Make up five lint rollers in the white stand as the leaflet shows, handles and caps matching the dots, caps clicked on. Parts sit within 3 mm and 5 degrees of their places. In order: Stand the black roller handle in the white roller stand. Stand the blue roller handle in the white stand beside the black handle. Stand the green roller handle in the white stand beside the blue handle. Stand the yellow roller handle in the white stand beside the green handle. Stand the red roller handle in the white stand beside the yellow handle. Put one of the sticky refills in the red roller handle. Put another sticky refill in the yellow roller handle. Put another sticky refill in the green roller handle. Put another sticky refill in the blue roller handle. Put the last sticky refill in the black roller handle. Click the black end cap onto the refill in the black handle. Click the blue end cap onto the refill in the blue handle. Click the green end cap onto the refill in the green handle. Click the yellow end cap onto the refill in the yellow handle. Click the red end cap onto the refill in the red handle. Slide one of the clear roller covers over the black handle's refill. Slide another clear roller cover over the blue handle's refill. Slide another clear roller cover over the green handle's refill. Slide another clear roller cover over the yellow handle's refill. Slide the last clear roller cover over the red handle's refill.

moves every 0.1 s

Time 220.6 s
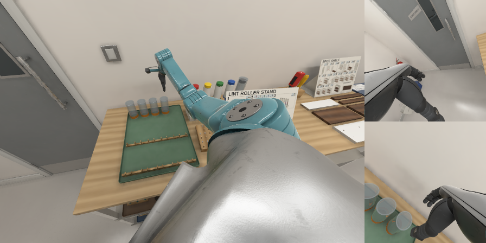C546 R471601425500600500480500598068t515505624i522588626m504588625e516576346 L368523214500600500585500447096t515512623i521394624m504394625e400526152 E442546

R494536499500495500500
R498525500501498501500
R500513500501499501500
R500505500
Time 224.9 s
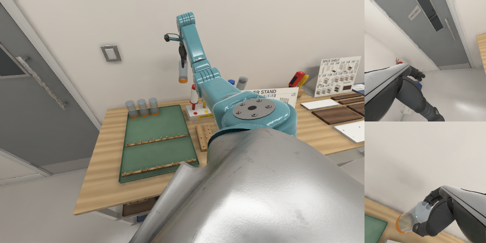C546 R505568438500600500507500600050t515513624i522579626m504578625e524557355 L368523214500600500585500447096t515512623i521394624m504394625e400526152 E442546

R554487513500508500500
R554487510501508500500
R555487507501508499500
R555488503500508499500
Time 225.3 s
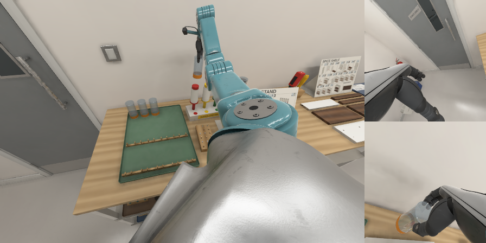C546 R529563442500600500519500598050t515513624i522579626m504578625e534551356 L368523214500600500585500447096t515512623i521394624m504394625e400526152 E442546

R555487500500508500500
R555487497500508500500
R555488493500508499500
R555489491500509499500
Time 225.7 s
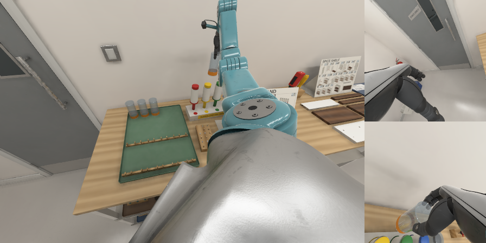C546 R552557440500600500531500595050t515513624i522579626m504578625e545547356 L368523214500600500585500447096t515512623i521394624m504394625e400526152 E442546

R555490490500509500500
R555494489500508500500
R554500489500507500500t503527495
R544508491
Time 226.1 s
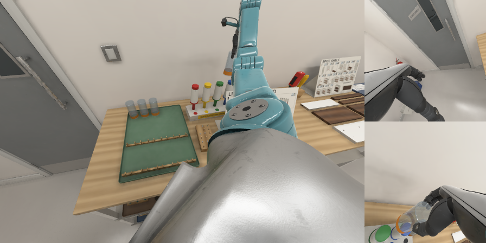C546 R573556436500600500540500591050t515513624i522579626m504578625e556545353 L368523214500600500585500447096t515512623i521394624m504394625e400526152 E442546

R528516494500502499500
R514516497
R504509499
hold
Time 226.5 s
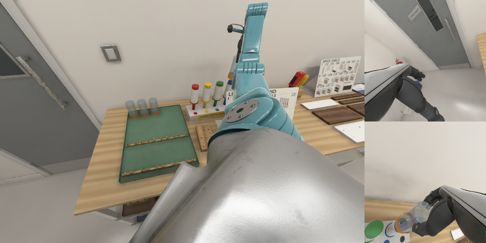C546 R581561435500600500542500591050t516513624i522579626m504578625e558550352 L368523214500600500585500447096t515512623i521394624m504394625e400526152 E442546

hold
R501508500
R502516500
R501520500
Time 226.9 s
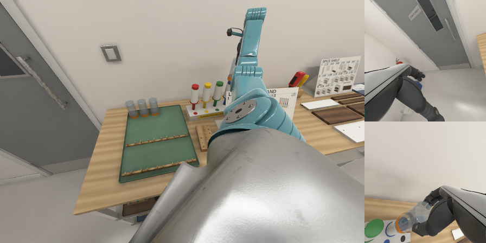C546 R581565435500600500542500591050t516513624i522579626m504578625e557552352 L368523214500600500585500447096t515512623i521394624m504394625e400526152 E442546

R500520500
R500517499
R500512499499501500500
R500506500
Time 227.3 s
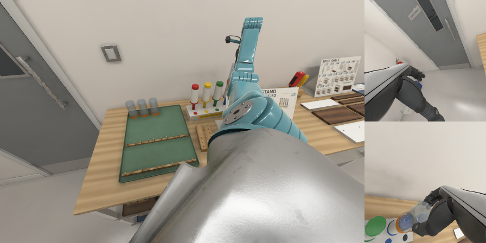C546 R581572434500600499543500590050t516513624i522579626m504578625e555557351 L368523214500600500585500447096t515512623i521394624m504394625e400526152 E442546

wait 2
Rt501528494
R500501500
R500511500
R500523500
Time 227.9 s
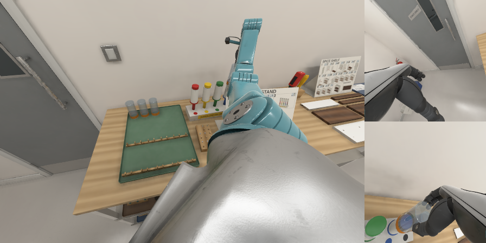C546 R581573434500600499543501590050t515513624i522579626m504578625e555559351 L368523214500600500585500447096t515512623i521394624m504394625e400526152 E442546

R500533500
R500537500
R500536500
R500531499
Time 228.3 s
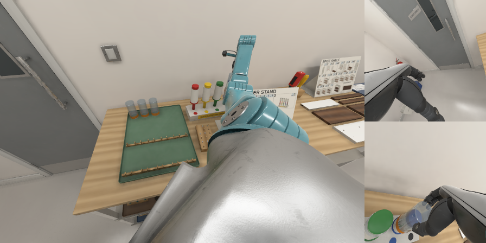C546 R581588434500600499543501590050t515513624i522579626m504578625e553567349 L368523214500600500585500447096t515512623i521394624m504394625e400526152 E442546

R500523499
R500515500
R500507500
hold
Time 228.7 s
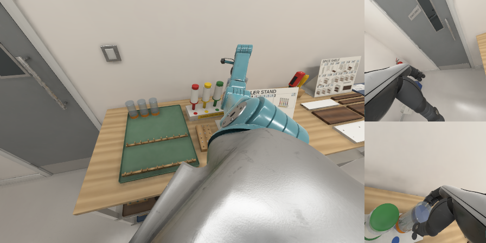C546 R581595434500600499543500590050t515513624i522579626m504578625e552571347 L368523214500600500585500447096t515512623i521394624m504394625e400526152 E442546

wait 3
Rt501515498i499490499m500494499
Rt500501500i500499500m500499500
Rt500499500i500501500m500501500
Rt500499500i500502500m500502500
Rt500499500i500502500m500502500
Rt500498500i500503500m500503500
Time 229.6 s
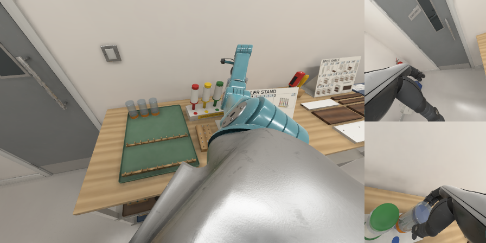C546 R581595434500600499543500590055t515510624i522581626m504580626e552571347 L368523214500600500585500447096t515512623i521394624m504394625e400526152 E442546

Rt500493500i500507500m500507500
Rt500495500i500506500
Rt500497500i499504500
hold
Rt500501500
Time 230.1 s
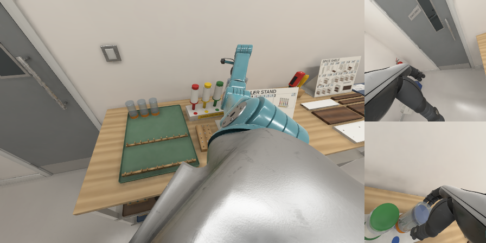C546 R581595434500600499543501590067t515505624i521588626m504587626e552571347 L368523214500600500585500447096t515512623i521394624m504394625e400526152 E442546

hold
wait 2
R499487500
R497474500
R487464499501498500500
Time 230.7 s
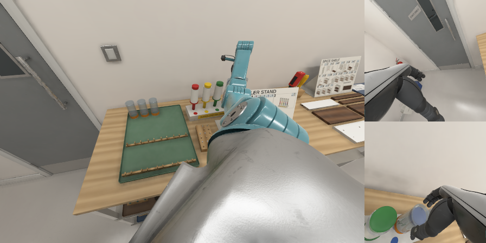C546 R581590434500600499543500590066t515506624i521588626m504587626e552569348 L368523214500600500585500447096t515512623i521394624m504394625e400526152 E442546

R474463498500496500500
R460473496500493500500
R450487495500491501500
R445498495500490501500
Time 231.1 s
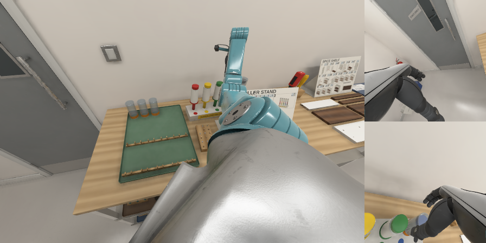C546 R565579433501600500534500594066t515506624i521588626m504587626e547569350 L368523214500600500585500447096t515512623i521394624m504394625e400526152 E442546

R445503495499489500500
R444507494499489501500
R445508494500489501500t500499500m500501500
R445509494500489501500
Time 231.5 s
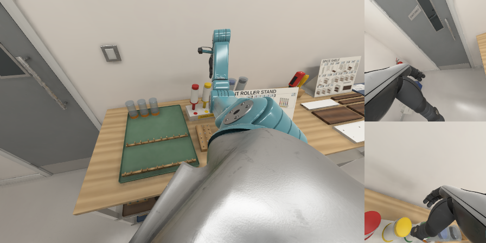C546 R542581430501600500519500598066t515506624i521588626m504587626e538575348 L368523214500600500585500447096t515512623i521394624m504394625e400526152 E442546

R445509494500489501500
R445509494500490500500
R445509495500490500500
R445509495500489501500
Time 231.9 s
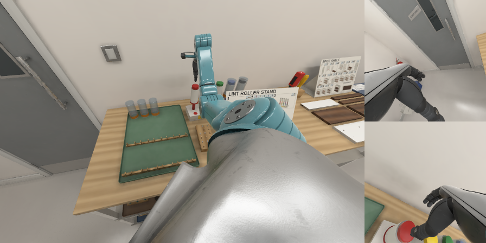C546 R521584428501600500506500600067t515506624i521588626m504588626e529578346 L368523214500600500585500447096t515512623i521394624m504394625e400526152 E442546

R445509494499489501500
R446509494500490500500
R446508495500490501500i500501500
R445509495500489501500
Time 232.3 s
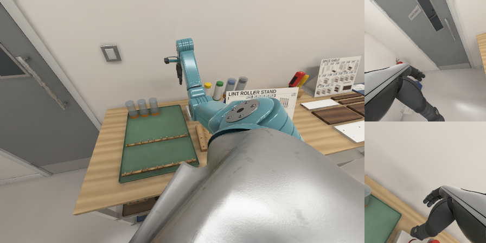C546 R498588426501600500490500600067t515506624i521588626m504588626e519579345 L368523214500600500585500447096t515512623i521394624m504394625e400526152 E442546

R445509494500489501500
R446511494500489500500
R446512494500490500500m500501500
R447516495500490501500
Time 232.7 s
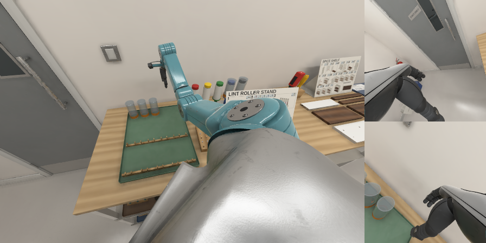C546 R471593423501600499473501596068t515506624i521588626m504588626e509577343 L368523214500600500585500447096t515512623i521394624m504394625e400526152 E442546

R450521495501490501500
R457530495501490501500
R465537496500492501500
R478535498500495501500
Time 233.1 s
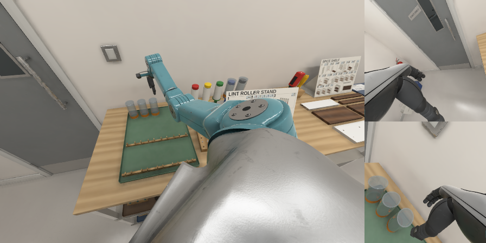C546 R453604421500600500460500592068t515505624i521589626m504589626e501575341 L368523214500600500585500447096t515512623i521394624m504394625e400526152 E442546

R491528499
R498517500
hold
R501500500
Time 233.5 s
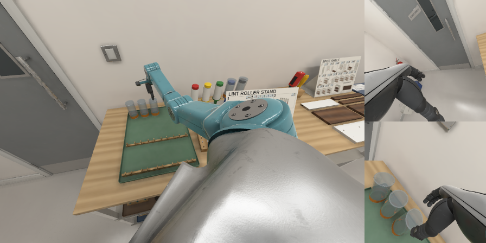C546 R450612421500600500458500591068t515505624i521589626m504589626e500576340 L368523214500600500585500447096t515512623i521394624m504394625e400526152 E442546

R501500500
hold
hold
R501508500
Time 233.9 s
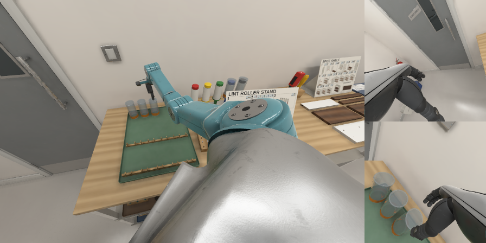C546 R450612421499600500458500591068t515505624i521589626m504589626e500576340 L368523214500600500585500447096t515512623i521394624m504394625e400526152 E442546

R501516499501500499500
R501523499
R500524500
R500520500
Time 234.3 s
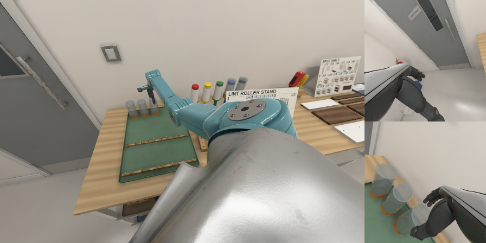C546 R450622420500600501458500591068t515505624i521589626m504589626e501578339 L368523214500600500585500447096t515512623i521394624m504394625e400526152 E442546

R500515500
R500508500
hold
hold
Rt500505500i500496500m500494500
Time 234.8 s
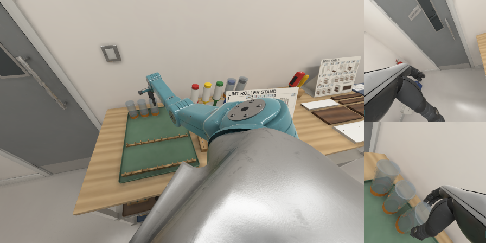C546 R450624420500600501458499591068t515506624i521588626m504589626e501579338 L368523214500600500585500447096t515512623i521394624m504394625e400526152 E442546

Rt500511500i500490500m500489500
Rt500511500i500489500m500488500
Rt500504500i500491500m500495500
Rt500502500i500498500
Rt501514499i500493499m501497499
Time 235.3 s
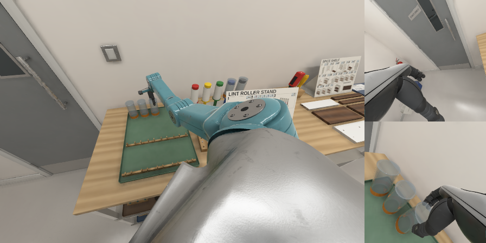C546 R450624420500600501458499591053t515511625i521580626m504579626e501579338 L368523214500600500585500447096t515512623i521394624m504394625e400526152 E442546

Rt502525496i500487498m501493498
Rt502527495i499484497m501492498
Rt502528494i499482497m500489498
Ri499481496
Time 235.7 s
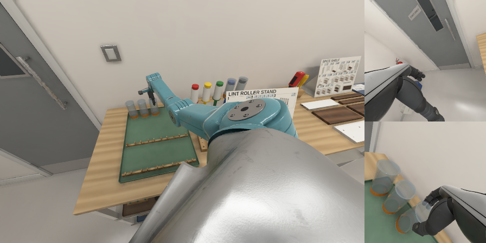C546 R450625420500600501458499591050t515514625i521580626m504579626e501579338 L368523214500600500585500447096t515512623i521394624m504394625e400526152 E442546

hold
Rm501489497
hold
R500493500
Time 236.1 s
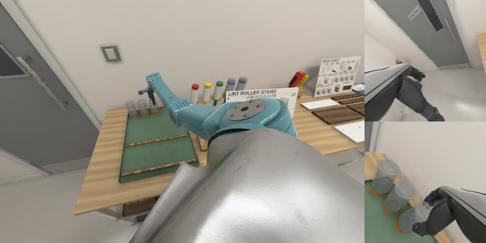C546 R450624420500600501458499591050t515513625i522579625m504578625e501579338 L368523214500600500585500447096t515512623i521394624m504394625e400526152 E442546

R500480500
R501465500500501500500
R503453501500503500500
R506446502500505500500
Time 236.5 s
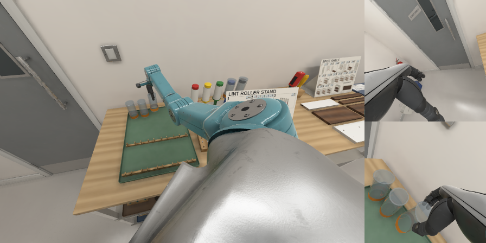C546 R451614420500600501459499591050t515513625i522579625m504578625e501577339 L368523214500600500585500447096t515512623i521394624m504394625e400526152 E442546

R509444504499507500500
R513445506499508500500
R519447507500508500500
R525452509500508499500
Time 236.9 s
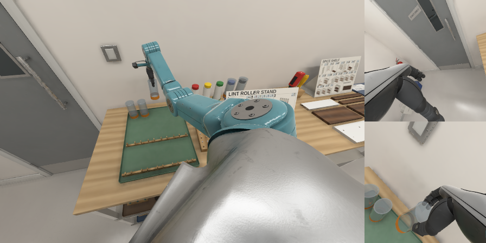C546 R455591422500600501469499595050t515513625i522579625m504578625e500569343 L368523214500600500585500447096t515512623i521394624m504394625e400526152 E442546

R532457512500508499500
R539464515500509500500
R544471518500508500500
R548479519500508500500
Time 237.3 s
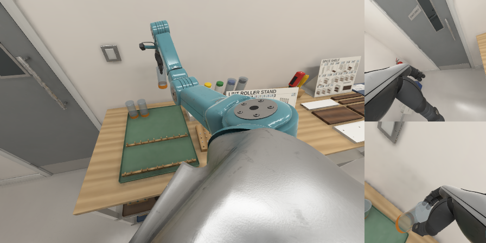C546 R472572429500600501482499598050t515513625i522579625m504578625e504560349 L368523214500600500585500447096t515512623i521394624m504394625e400526152 E442546

R551485518500508500500
R553487515500508499500
R554487513500508499500
R554487510500509500500
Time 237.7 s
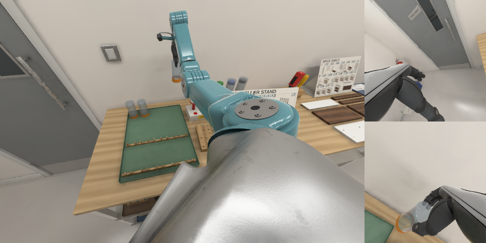C546 R492567435501600500493500600050t515513625i522579625m504578625e514556353 L368523214500600500585500447096t515512623i521394624m504394625e400526152 E442546

R554487506500509500500
R555488503500508500500
R555488500500508499500
R555487496500508499500
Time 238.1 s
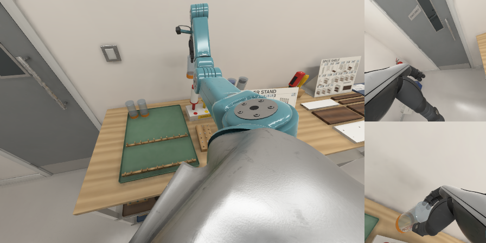C546 R518561437501600500507500600050t515513625i522579625m504578625e525555355 L368523214500600500585500447096t515512623i521394624m504394625e400526152 E442546

R554487493500508500500
R554488490500508500500
R554490489500508499500
R554495489500508499500
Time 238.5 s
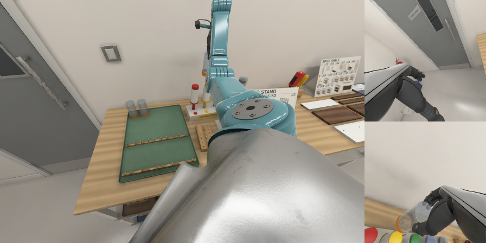C546 R539556434501600501517499599050t515513625i522579625m504578625e536555355 L368523214500600500585500447096t515512623i521394624m504394625e400526152 E442546

R554501489500507500500
R544508491499505500500
R528515494
R513516497500501499500
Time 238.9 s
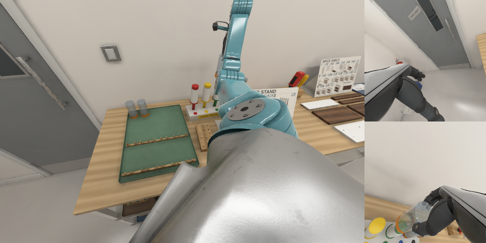C546 R560559430500600500525500597050t515513625i522579625m504578625e544558354 L368523214500600500585500447096t515512623i521394624m504394625e399526152 E442546

R504509499
hold
hold
R500508500499500500500
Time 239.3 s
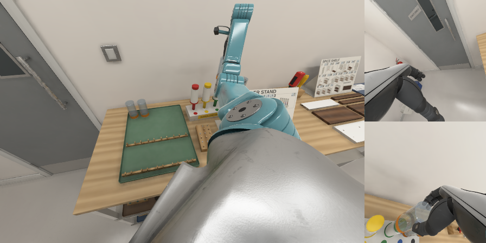C546 R561561430501600501526499597050t515513625i522579625m504578625e544560353 L368523214500600500585500447096t515512623i521394624m504394625e400526152 E442546

R501516500498500500500
R501520500
R501520500
R500517499
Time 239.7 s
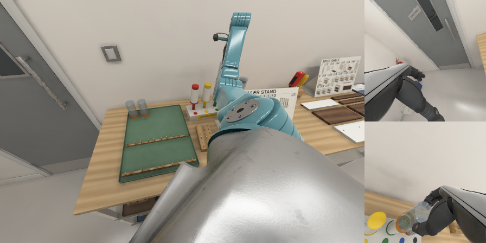C546 R561569429501600499526501597050t515513625i522579625m504578625e543565352 L368523214500600500585500447096t515512623i521394624m504394625e400526152 E442546

R499512500
hold
R500502500
hold
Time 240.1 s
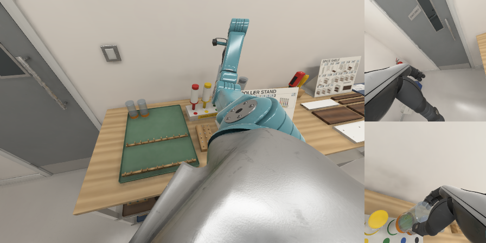C546 R561572429501600499526501597050t515513625i522579625m504578625e543567351 L368523214500600500585500447096t515512623i521394624m504394625e400526152 E442546

hold
R500511500
R500523500
R500533500
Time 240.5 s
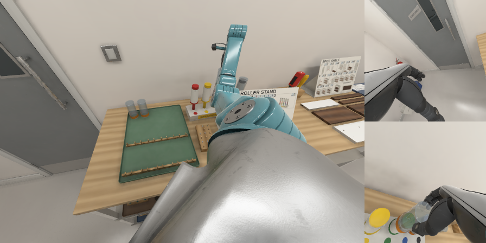C546 R561578429501600499526501597050t515513625i522579625m504578625e542570350 L368523214500600500585500447096t515512623i521394624m504394625e400526152 E442546

R500537500
R499536500
R499531499
R500523499
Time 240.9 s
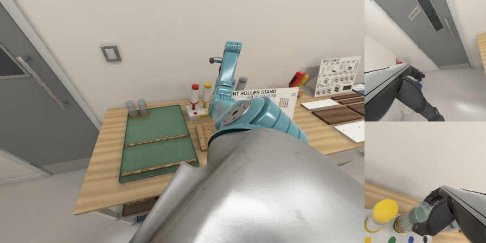C546 R561593429501600499526501597050t515513625i522579625m504578625e540578346 L368523214500600500585500447096t515512623i521394624m504394625e400526152 E442546

R500515500
R500507500
R500502500
hold
hold
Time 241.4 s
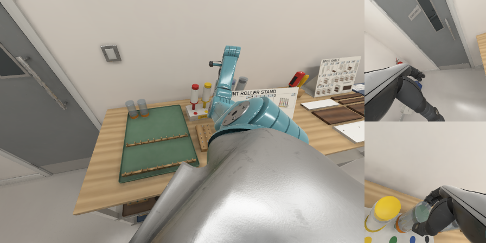C546 R561595429501600499526501597051t515513625i522579625m504578625e540580345 L368523214500600500585500447096t515512623i521394624m504394625e400526152 E442546

Rt501515498i499491499m500495499
Rt500501500i500499500m500499500
Rt500499500i500501500m500501500
Rt500499500i500502500m500502500
Rt500499500i500502500m500503500
Rt500498500i500503500m500503500
Rt500493500i500507500m500507500
Rt500495500i500506500
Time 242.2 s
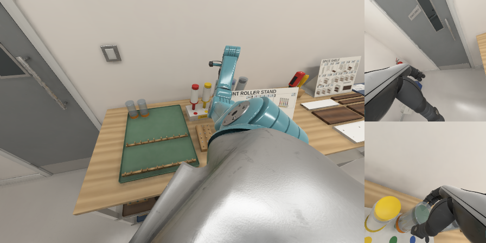C546 R561595429501600499526501597060t515508625i522584625m504583625e540580345 L368523214500600500585500447096t515512623i521394624m504394625e400526152 E442546

Rt500497500
Ri499501500
Rt500501500
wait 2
R500487500
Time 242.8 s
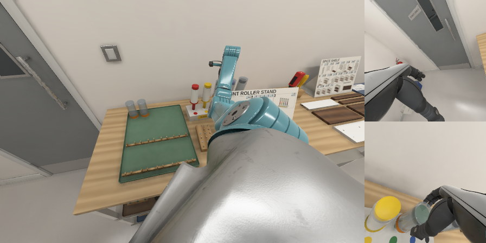C546 R561595429501600499526501597066t515506625i521588625m504587625e540580345 L368523214500600500585500447096t515512623i521394624m504394625e400526152 E442546

R497473500
R481468500500499500500
R463472498500497501500
R451482497500494501500
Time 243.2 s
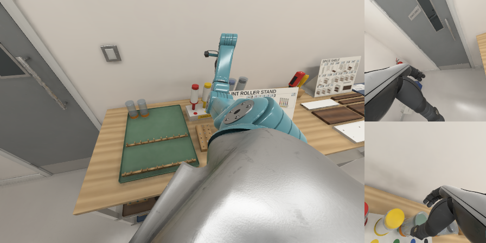C546 R551583429501600499523501597066t515506625i521588625m504587625e538576348 L368523214500600500585500447096t515512623i521394624m504394625e400526152 E442546

R445491497500493501500t500499500m500501500
R443497497500493500500
R443498497500494500500i500501500
R442499497500494501500
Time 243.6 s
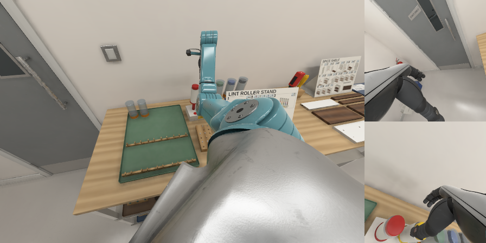C546 R527581427501600499513501599067t515505625i521588625m504588625e527577347 L368523214500600500585500447096t515512623i521394624m504394625e400526152 E442546

R442498497500493501500m500501500
R443498497500493501500
R443498497500493501500
R443499497500494501500
